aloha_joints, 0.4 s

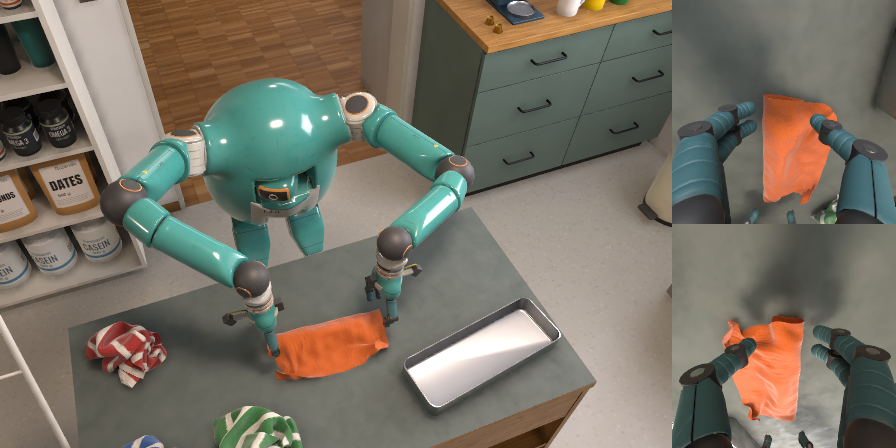R joints 139 60 -113 91 -59 69 48, 550 -153 919, -1 8 -100, -100 1 1, 62, tips 0 -40 146, 12 40 147, -12 39 147. L joints 108 52 -63 86 -87 96 58, 563 109 919, 0 -7 -100, 100 -1 0, 60, tips 0 38 145, 12 -39 146, -12 -39 147. Torso joints 388. Base. Camera 1252 -234 2101, -62 21 -76, 33 94 -1
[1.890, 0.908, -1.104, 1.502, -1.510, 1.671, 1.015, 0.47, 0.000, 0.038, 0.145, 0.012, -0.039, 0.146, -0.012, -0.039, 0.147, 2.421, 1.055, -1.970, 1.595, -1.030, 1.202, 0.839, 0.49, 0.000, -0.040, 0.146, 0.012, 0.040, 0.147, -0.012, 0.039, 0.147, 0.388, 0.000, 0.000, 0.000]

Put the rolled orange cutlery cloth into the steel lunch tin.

[1.873, 0.876, -1.142, 1.510, -1.555, 1.662, 1.040, 0.50, 0.000, 0.041, 0.145, 0.012, -0.040, 0.147, -0.012, -0.040, 0.147, 2.408, 1.013, -1.998, 1.625, -1.085, 1.174, 0.904, 0.42, 0.000, -0.039, 0.145, 0.012, 0.038, 0.146, -0.012, 0.037, 0.146, 0.388, 0.000, 0.000, 0.000]
